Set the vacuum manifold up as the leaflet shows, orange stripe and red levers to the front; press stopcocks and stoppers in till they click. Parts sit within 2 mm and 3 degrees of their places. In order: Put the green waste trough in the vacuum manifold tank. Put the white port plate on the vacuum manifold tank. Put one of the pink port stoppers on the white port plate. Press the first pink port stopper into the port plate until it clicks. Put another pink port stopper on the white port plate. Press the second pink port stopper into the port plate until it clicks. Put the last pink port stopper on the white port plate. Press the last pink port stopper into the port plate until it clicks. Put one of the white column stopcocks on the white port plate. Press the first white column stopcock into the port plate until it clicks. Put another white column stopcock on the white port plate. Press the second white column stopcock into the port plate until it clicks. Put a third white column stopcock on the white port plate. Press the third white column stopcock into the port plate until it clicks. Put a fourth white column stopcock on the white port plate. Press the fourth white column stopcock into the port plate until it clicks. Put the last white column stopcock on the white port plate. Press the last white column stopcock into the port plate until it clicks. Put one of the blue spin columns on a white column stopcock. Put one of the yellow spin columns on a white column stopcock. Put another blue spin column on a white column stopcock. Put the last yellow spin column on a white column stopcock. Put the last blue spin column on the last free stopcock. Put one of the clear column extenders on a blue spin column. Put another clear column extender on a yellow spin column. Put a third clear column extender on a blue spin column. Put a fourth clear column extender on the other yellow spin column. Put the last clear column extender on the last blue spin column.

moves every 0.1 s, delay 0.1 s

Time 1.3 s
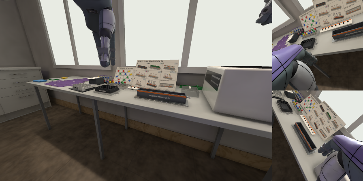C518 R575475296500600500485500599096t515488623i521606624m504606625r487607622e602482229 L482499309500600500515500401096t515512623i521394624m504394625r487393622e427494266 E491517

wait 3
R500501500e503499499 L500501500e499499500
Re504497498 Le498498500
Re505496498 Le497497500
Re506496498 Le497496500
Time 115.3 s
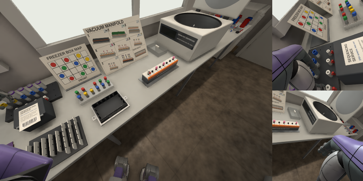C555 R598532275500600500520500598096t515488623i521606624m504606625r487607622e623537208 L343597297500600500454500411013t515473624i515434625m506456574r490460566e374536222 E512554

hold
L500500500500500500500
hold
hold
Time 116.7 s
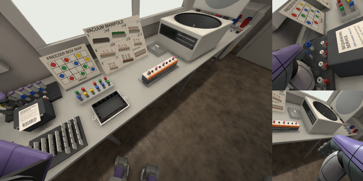C555 R598532275500600500520500598096t515488623i521606624m504606625r487607622e623537208 L343609297500600500454500411013t515473624i515434625m506456574r490460566e374540224 E512554

hold
hold
Lt500495500i500504500
hold
Lt500495500i500504500
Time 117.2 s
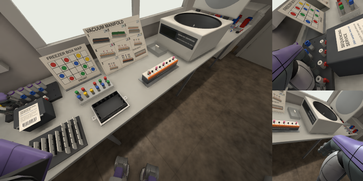C555 R598532275500600500520500598096t515488623i521606624m504606625r487607622e623537208 L343609297500600500454500411009t515470624i515436625m506456574r490460566e374540224 E512554

Lt500496500i501504500
Lt500496500i501504500
Lt500496500i501504500
Lt500496500i500504500
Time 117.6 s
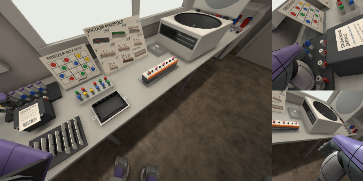C555 R598532275500600500520500598096t515488623i521606624m504606625r487607622e623537208 L343609297500600500454500411003t515466625i516440626m506456574r490460566e374540224 E512554

Lt500497499i500502499
L500492500i500502499m500500498r500500498
L500479500m500500497
L504463501t500498499r500500497e500491489
L512449504m500500498e500487486
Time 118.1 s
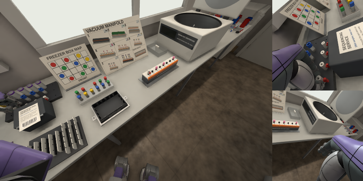C555 R598531275500600500520500598096t515488623i521606624m504606625r487607622e623537208 L343603297500600500454500411002t515465624i516440625m507456572r490460564e374537222 E512554

L526451509e501486484
L544467516e502489485
L557484520500499500500e501493490
L563495522e501494493
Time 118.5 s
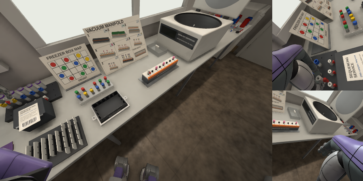C555 R598531275500600500520500598096t515488623i521606624m504606625r487607622e623537208 L357586302499600500454500411003t515466624i516440625m507456571r490460563e375532216 E512554

L564500522500499499500e499494501
L565501523500499499500e498493508
L565501523500499499500e496493516
L565501523500499499500e496493522
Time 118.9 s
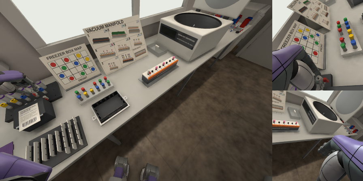C555 R598531275500600500520500598096t515488623i521606624m504606625r487607622e623537208 L383586311499600499456499410003t515466624i516440625m507456571r490460563e374529219 E512554

L565501523e496493530
L564502522500498499500e496496534
L563501522e498498541
L564501523
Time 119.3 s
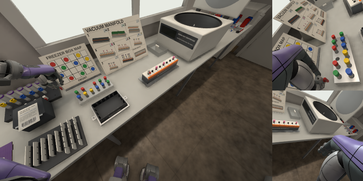C555 R598531275500600500520500598096t515488623i521606624m504606625r487607622e623537208 L410586321500600500458499409003t515466624i516440625m507456571r490460563e373527234 E512554

L565501523500499500500
L563501522
L564501522501498500500
L564501523
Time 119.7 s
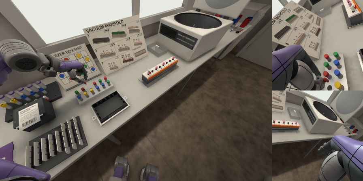C555 R598531275500600500520500598096t515488623i521606624m504606625r487607622e623537208 L437587331499600499458499409003t515466624i516440625m507456571r490460563e377527259 E512554

L563501522500498499500e528498561
L563501523
L563500523
L564501522501499500500
